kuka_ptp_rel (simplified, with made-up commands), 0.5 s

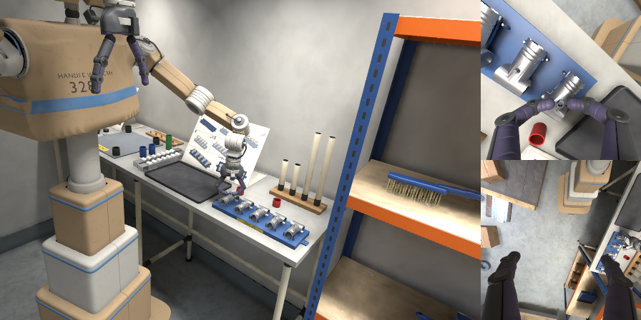R joints 149 12 -121 86 -84 58 61, 364 -188 541, 0 0 -100, 0 100 0, 126, tips 0 -74 146, 0 74 147. L joints 51 18 -43 37 -72 -45 112, 449 296 47, 0 0 -100, -89 -45 0, 16, tips 0 16 129, 0 -16 131. Torso joints 697. Base. Camera 846 -717 670, -31 87 -39, 92 38 10

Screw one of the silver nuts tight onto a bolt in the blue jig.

R: PTP_REL {A1 -0.02, A2 -0.04, A3 -0.04, A4 -0.06, A5 0.00, A6 0.02, A7 -0.04}
L: PTP_REL {A1 2.35, A2 0.43, A3 -7.38, A4 -0.60, A5 -0.22, A6 5.84, A7 -25.86}
L: GRIP(0.0)
L: SET_thumb({thumb_x 0.0, thumb_y -3.6, thumb_z -0.2})
L: SET_index({index_x 0.0, index_y 5.5, index_z -0.5})
